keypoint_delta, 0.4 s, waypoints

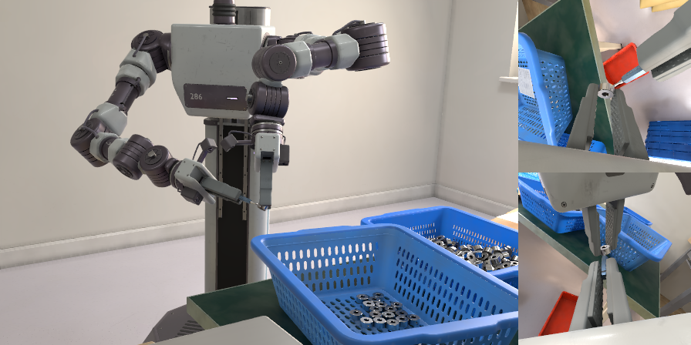R -25 335 1170, 81 14 -57, -37 -64 -68, 8. L 20 347 1139, -1 88 -48, -1 48 88, 19. Camera 459, 1 23 97, 100 -2 0

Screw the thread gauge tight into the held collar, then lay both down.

R500501501508471504491526493 L500499499500492485500510518
